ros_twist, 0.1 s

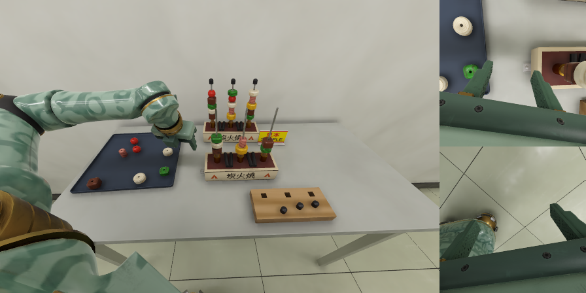R 368 -434 598, 0 0 -100, 0 -100 0, 110. L 450 334 944, 37 13 -92, 32 -95 -1, 60. Base. Head 30 42. Camera 183 42 1277, 64 37 -67, 50 -87 0

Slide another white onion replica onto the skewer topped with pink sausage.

right_twist: {linear: {x: 0.000, y: 0.000, z: 0.000}, angular: {x: 0.00, y: 0.00, z: 0.00}}
right_gripper: {position: 0.110}
left_twist: {linear: {x: 0.065, y: 0.215, z: -0.085}, angular: {x: -0.01, y: 0.01, z: -0.47}}
left_gripper: {position: 0.060}
cmd_vel: {linear: {x: 0.000, y: 0.000}, angular: {z: 0.00}}
head: {pan: 0.00, tilt: 0.00}
